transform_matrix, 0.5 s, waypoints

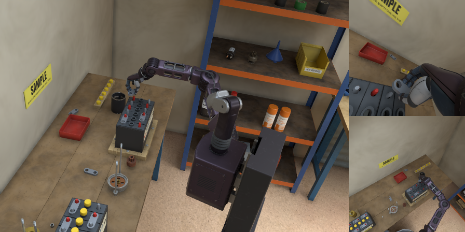R 595 -368 1019, 0 0 -100, 99 -16 0, 19, tips 12 23 104, 20 54 105, 5 54 105, -9 36 47, -18 35 43. Base. Camera -104 966 2011, 26 -76 -59, -90 -41 13
matrix: 0.156 0.988 -0.002 0.595 0.988 -0.156 0.001 -0.368 0.000 -0.002 -1.000 1.019; gripper: 0.019; thumb: 0.012 0.023 0.104; index: 0.020 0.054 0.105; middle: 0.005 0.054 0.105; ring: -0.009 0.036 0.047; little: -0.018 0.035 0.043
base: 0.000 0.000 0.000

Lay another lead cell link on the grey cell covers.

matrix: -0.198 0.980 -0.002 0.578 0.980 0.198 -0.001 -0.314 -0.001 -0.003 -1.000 1.008; gripper: 0.004; thumb: 0.015 0.050 0.093; index: 0.018 0.041 0.101; middle: 0.005 0.041 0.099
